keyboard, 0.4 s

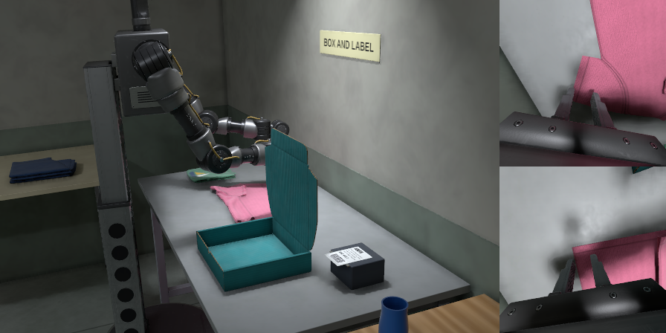R 129 730 1812, 3 99 -12, -96 0 -27, 30. L 121 722 2110, 8 100 -5, -97 9 22, 32. Base. Camera 781, -1 30 95, 100 4 0

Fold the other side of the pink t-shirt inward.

R> f22 i1 e1 j1 z3 L> d3 f31 s1 i2 e3 j4 x1
